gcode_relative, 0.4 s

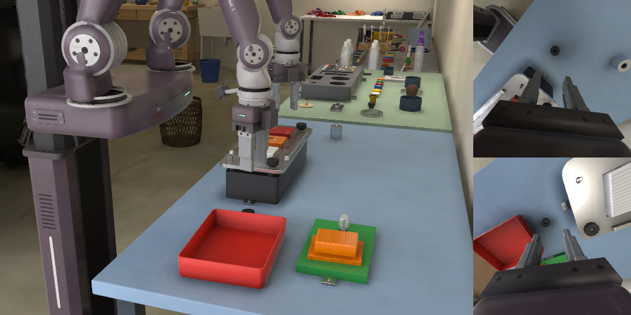R 375 -138 122, 0 0 -100, 27 96 0, 44. L 351 321 128, -1 0 -100, 81 58 -1, 44. Base. Camera 621 -1135 491, -26 91 -33, 96 27 0

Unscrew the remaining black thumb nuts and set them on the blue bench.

T1 G91 G1 X10.9 Y36.0 Z21.5 A-0.2 B0.1 C-50.3 S43.8
T2 G91 G1 X30.8 Y-39.9 Z15.3 A-0.2 B-0.2 C-48.1 S43.8
